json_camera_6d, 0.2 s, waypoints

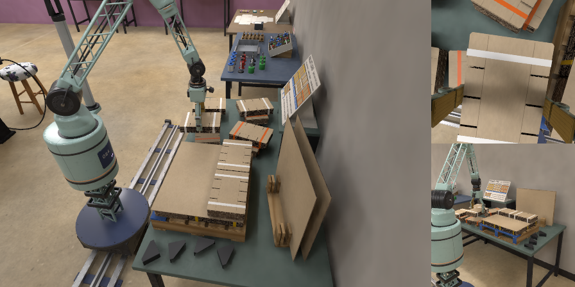R -87 -135 1550, 4 77 64, -7 64 -76, 150. Base. Camera 1055, -3 -78 -63
{"arm": {"position": [-0.087, -0.135, 1.550], "rotation": [0.997, 0.012, -0.076, -0.066, 0.643, -0.763], "gripper": 0.150}, "base": [0.000, 0.000, 0.000]}

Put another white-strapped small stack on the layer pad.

{"arm": {"position": [-0.108, -0.093, 1.467], "rotation": [0.993, 0.053, -0.102, -0.113, 0.632, -0.767], "gripper": 0.141}, "base": [0.000, 0.000, 0.000]}
